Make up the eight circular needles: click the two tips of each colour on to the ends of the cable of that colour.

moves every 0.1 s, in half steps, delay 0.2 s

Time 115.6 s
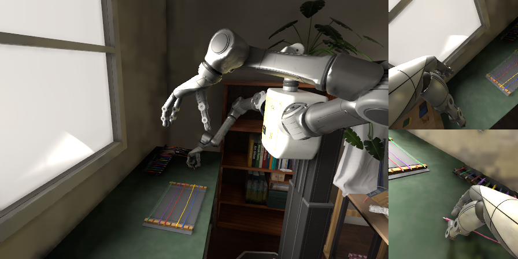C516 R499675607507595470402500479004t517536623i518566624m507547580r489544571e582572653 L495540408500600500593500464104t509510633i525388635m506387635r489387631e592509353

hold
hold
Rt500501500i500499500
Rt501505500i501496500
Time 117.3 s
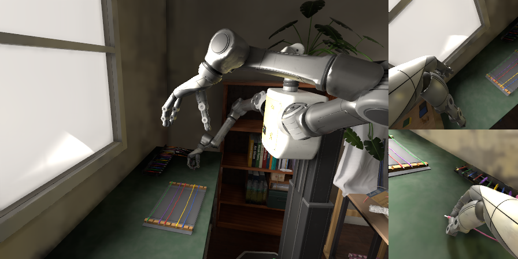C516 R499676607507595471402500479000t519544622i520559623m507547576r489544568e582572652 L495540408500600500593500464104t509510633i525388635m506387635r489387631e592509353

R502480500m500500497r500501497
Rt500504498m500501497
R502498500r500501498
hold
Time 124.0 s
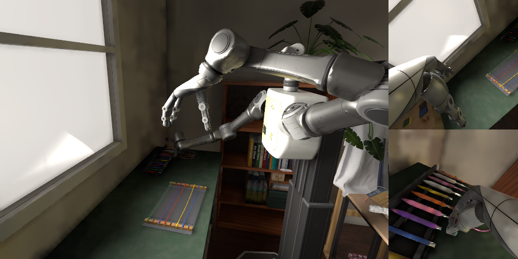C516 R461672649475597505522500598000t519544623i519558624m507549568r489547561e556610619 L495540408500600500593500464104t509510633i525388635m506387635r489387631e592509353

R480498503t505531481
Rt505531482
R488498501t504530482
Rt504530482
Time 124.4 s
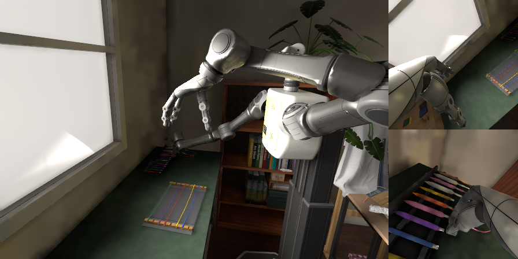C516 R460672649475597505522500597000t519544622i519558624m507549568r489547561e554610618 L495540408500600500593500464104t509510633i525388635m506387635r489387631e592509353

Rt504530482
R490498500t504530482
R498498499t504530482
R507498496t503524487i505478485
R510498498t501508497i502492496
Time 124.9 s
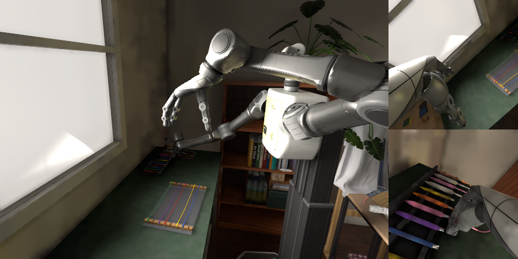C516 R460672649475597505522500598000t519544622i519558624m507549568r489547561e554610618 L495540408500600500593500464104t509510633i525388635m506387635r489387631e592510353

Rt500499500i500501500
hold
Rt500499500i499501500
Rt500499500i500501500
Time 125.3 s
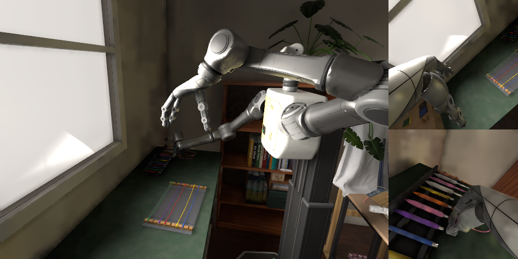C516 R460671649475597505522500598000t518543623i520559624m507549568r489547561e556611619 L495540408500600500593500464104t509510633i525388635m506387635r489387631e592509353

Rt500497500i500503500
Rt499494500i499506500m500499503r500499503
Rm500499506r500498506
Rm500500507r500497507
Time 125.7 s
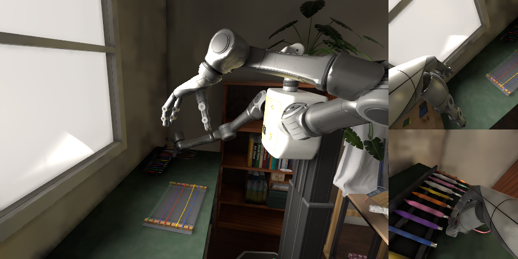C516 R460671649475597505522500598000t518541623i519561624m507548568r489547561e556611619 L495540408500600500593500464104t509510633i525388635m506387635r489387631e592509353

Rm500500507r500498506
Rm499500506r500499505
R502496500m499499504
R502488500m500500502
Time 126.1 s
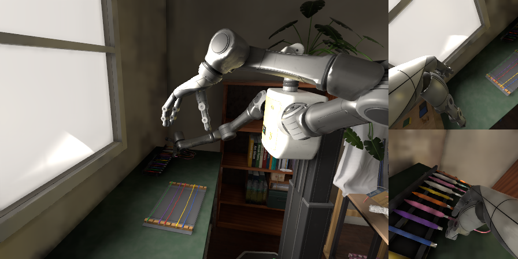C516 R461671649475597505522500598004t517537623i518566624m507547576r489543569e556611619 L495540408500600500593500464104t509510633i525388635m506387635r489387631e592509353

R502480500m500500502e498490509
R505476495
R511476485
R516476455
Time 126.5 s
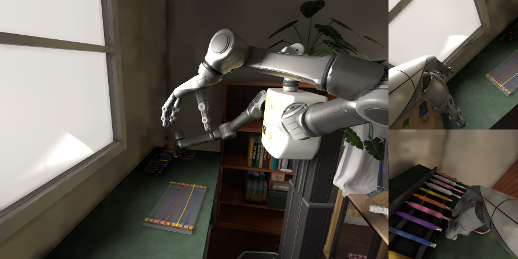C516 R461669649475597505522500598003t517537623i518566624m507547579r489543571e556610620 L495540408500600500593500464104t509510633i525388635m506387635r489387631e592509353

R521474423
R524476398e508524480
R523480386e500526471
R522486380e493528461
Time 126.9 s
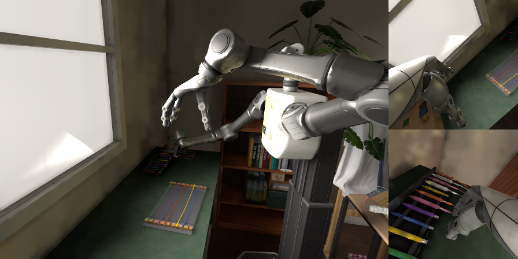C516 R464664636474597505522500598003t517537623i518566624m507547580r489543571e559612620 L495540408500600499593500464104t509510633i525388635m506387635r489387631e592509353

R521490378500498500500e489530453
R521492378500490500500e492528455
R519494379500480500500e495524462
R519496379500470500500e500520471
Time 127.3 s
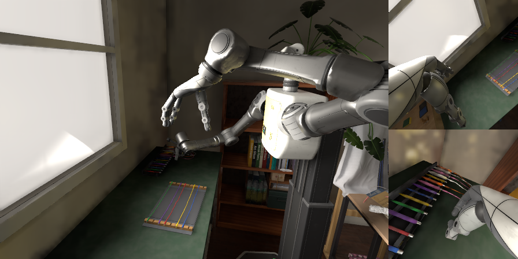C516 R469660610474596506520500598003t517537623i518566624m507547580r489543571e559618613 L495540408500600500593500464104t509510633i525388635m506387635r489387631e592509353

R518498381500460500500e501516477
R518498381498456500500e499512480
R516498381498456500500e495508481
R516498381498456500500e491508478
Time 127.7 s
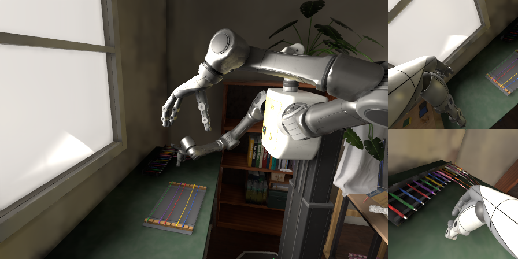C516 R472659584473596500496499600003t517537623i518566624m507547580r489543571e560622607 L495540408500600500593500464104t509510633i525388635m506387635r489387631e592509353

R516500381499456502500e488508474
R514500382499456502500e485506473
R513500380496456501500e481504470
R514502382496456501500e478502468
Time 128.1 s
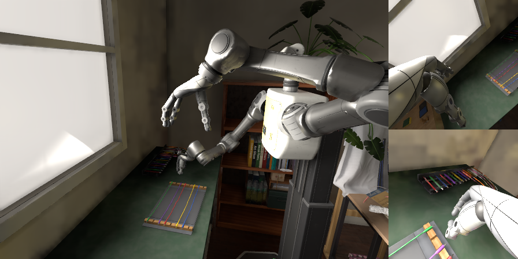C516 R475659557473596491464499593003t517537623i518566624m507547580r489543571e558624602 L495540408500600500593500464104t509510633i525388635m506387635r489387631e592509353

R514502382498456500500e476502467
R514502382498456500500e473500463
R513504380496456501500e471500462
R513504380496454501500e470498460
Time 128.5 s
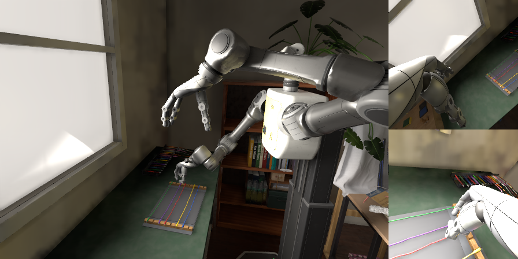C516 R478660531477596482436499577003t517537623i518566624m507547580r489543571e554625595 L495540408500600500593500464104t509510633i525388635m506387635r489387631e592509353

R512504382496454501500e470496458
R513506380496456501500e467492454
R514508382496456501500e466490452
R514508382496456501500e468488450
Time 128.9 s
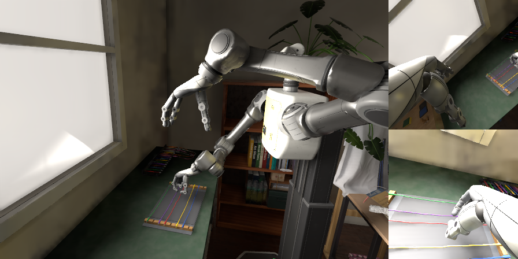C516 R481661504484595474414500552003t517537623i518566624m507547580r489543571e547625586 L495540408500600500593500464104t509510633i525388635m506387635r489387631e592509353

R512510384496458501500e469488446
R512510399496472501500e478494439
R510508420e488500437
R509506442498496500500
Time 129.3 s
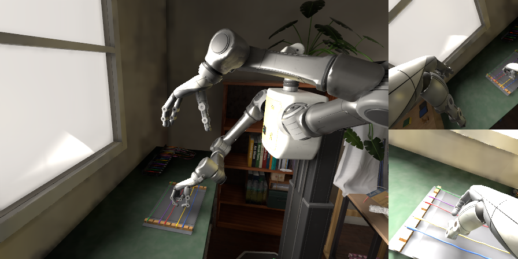C516 R484664478492595470403500524003t517537623i518566624m507547580r489543571e540622574 L495540408500600500593500464104t509510633i525388635m506387635r489387631e592509353

R506502464
R505500485
hold
hold
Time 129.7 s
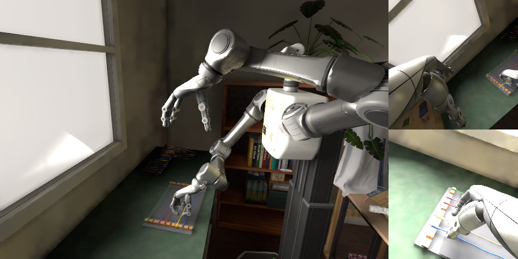C516 R485665467493595469402500521003t517537623i518566624m507547580r489543571e539623563 L495540408500600500593500464104t509510633i525388635m506387635r489387631e592510353

hold
R490510482502498500500
R480524466502496500500
R485526469502494500500
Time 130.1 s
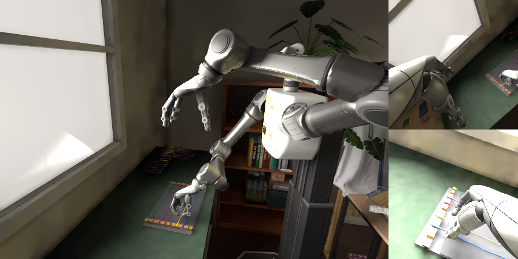C516 R485666467493595469402500521003t517537623i518566624m507547580r489543571e539623563 L495540408500600500593500464104t509510633i525388635m506387635r489387631e592510353

R494522481502494500500
R499516494502496501500
R502512501
R503508503t500499500
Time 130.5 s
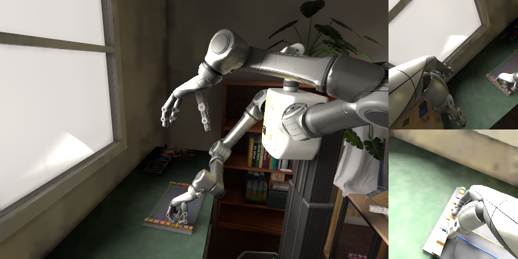C516 R482671460495595471401500517003t517537623i518566624m507547580r489543571e538622556 L495540408500600500593500464104t509510633i525388635m506387635r489387631e592510353

Rt500499500
Rt500503500i500497500
Rt501504500i501496500
hold
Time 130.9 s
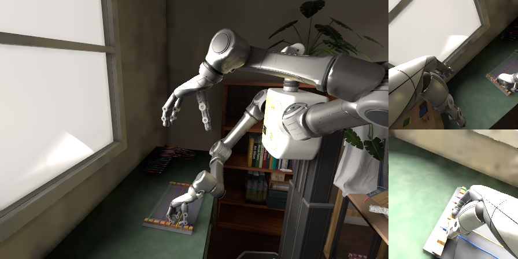C516 R482672460494595471401499516003t517537622i518566623m507547580r489543571e538622556 L495540408500600500593500464104t509510633i525388635m506387635r489387631e592510353

Rt500503501i500497501
Rt501503501i500497501
Ri500497501
Rt501504501i500496501
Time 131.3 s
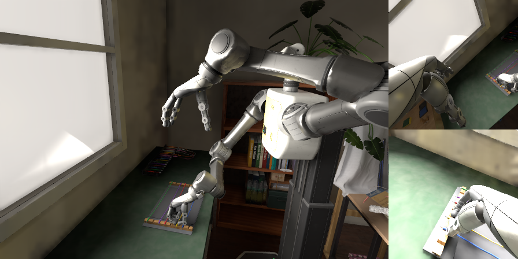C516 R482672460494595471401499516000t518542622i519561623m507547580r489543571e538622556 L495540408500600500593500464104t509510633i525388635m506387635r489387631e592510353

Rt500501500i500499500
Rt500504498i500496498m500500498r500500498
Rt500508496i501493495m500500496r500500497
R501500504t501509497i502492496r500500497e494494499
R501490504t501509497m500500497r500500497
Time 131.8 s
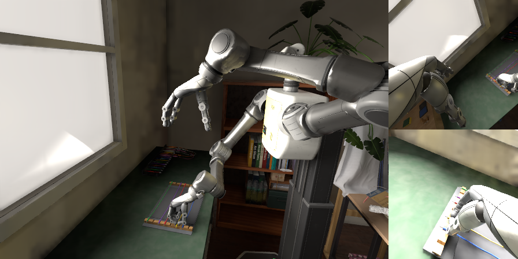C516 R482672460494595471401499516000t518543622i519559623m507547580r489543571e538622556 L495540408500600500593500464104t509510633i525388635m506387635r489387631e592510353

R497488503t501509497m500500497r500500497
R491494504t500506497i500495497m500500497r500500497
R491502504t500503499i500497499m500500499r500500499
R497508503t500499500i499500500m500500502r500500502
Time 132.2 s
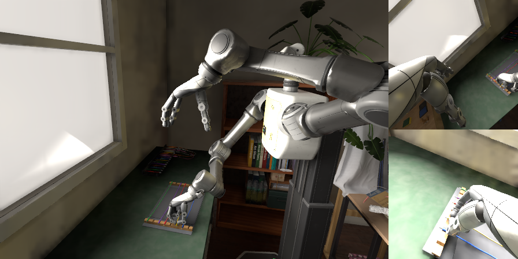C516 R482671460495596471401499516000t518543622i521559623m507547575r489543567e537621556 L495540408500600500593500464104t509510633i525388635m506387635r489387631e592510353

R500510502i500501500
hold
Rt500498500i501502500
Rt500499501i499501501m500500504r500500504
